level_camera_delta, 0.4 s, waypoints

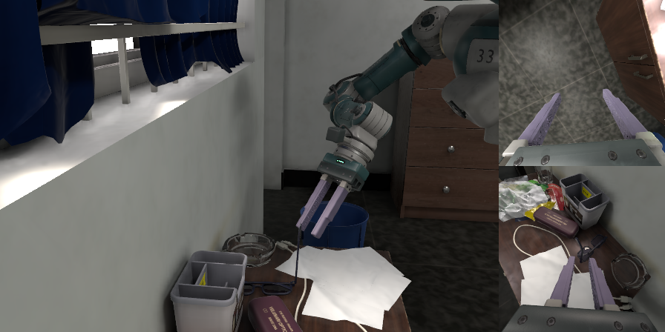R 109 352 795, -52 76 -39, -64 -5 77, 26. L 473 335 485, -3 100 -1, -86 -2 51, 80. Camera 465, 0 29 96, 100 0 0

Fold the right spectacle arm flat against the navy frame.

R478528487501502500495 L500500500
